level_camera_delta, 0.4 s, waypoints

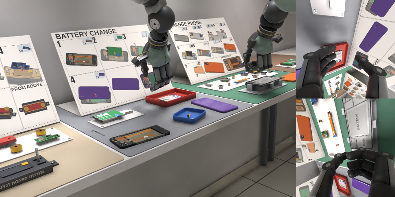R 368 225 1146, -20 86 46, 46 50 -74, 0, tips 0 0 145, 23 11 108, 0 11 108, -23 11 108. L 0 220 1014, -15 85 51, -60 -49 63, 48, tips 0 34 145, 23 -32 147, 0 -32 146, -23 -32 146. Camera 318, -2 27 96, 100 6 0

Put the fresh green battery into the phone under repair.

R500500500t500500500i500500500m500501500r500500500 L381532395450502491501t500501500i500500500m500500500r500499500
